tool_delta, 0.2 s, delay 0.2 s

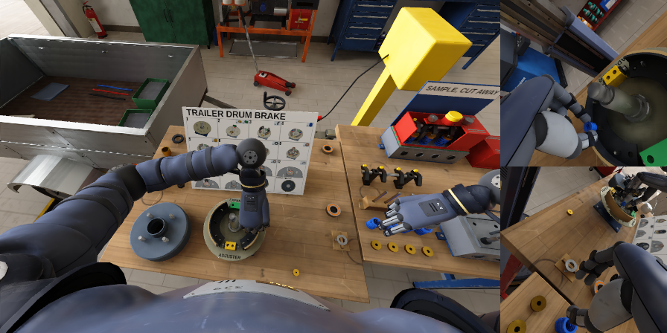R 395 514 140, 0 100 0, -99 0 -11, 36, tips 15 21 124, 24 72 126, 6 72 125, -10 40 66, -21 39 59. L 9 538 161, 18 98 -2, 12 0 99, 4, tips 15 -33 125, 16 -58 126, 6 -44 67, -10 -41 60, -22 -40 54. Base. Head 4 56. Camera 1500, 0 83 56, 100 0 0

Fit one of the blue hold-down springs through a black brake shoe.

R500500500500500500501t499500500i500500500m500500500r500500499l499500500 L503500517500500500496t500494499i501506498m500500500r500500500l500500500 B500500500
